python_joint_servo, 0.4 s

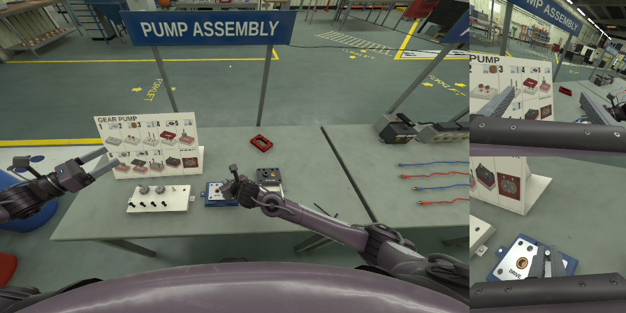R joints 21 33 -64 109 -3 -49 -133, 473 23 62, 63 38 -67, 52 -85 0, 9. L joints -23 39 46 104 -65 31 -131, 455 392 282, 75 -66 -7, -63 -74 24, 110. Torso joints 850. Base. Camera 125 -1 675, 62 -3 -78, -4 -100 0
right.servo_j([0.367, 0.582, -1.119, 1.910, -0.046, -0.863, -2.317])
right.gripper.move(0.009)
left.servo_j([-0.403, 0.674, 0.806, 1.814, -1.128, 0.541, -2.292])
left.gripper.move(0.110)
torso.move(0.850)
base.move(0.000, 0.000, 0.000)

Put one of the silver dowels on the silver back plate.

right.servo_j([0.368, 0.582, -1.121, 1.910, -0.057, -0.876, -2.311])
right.gripper.move(0.000)
left.servo_j([-0.402, 0.674, 0.808, 1.816, -1.129, 0.541, -2.289])
torso.move(0.849)
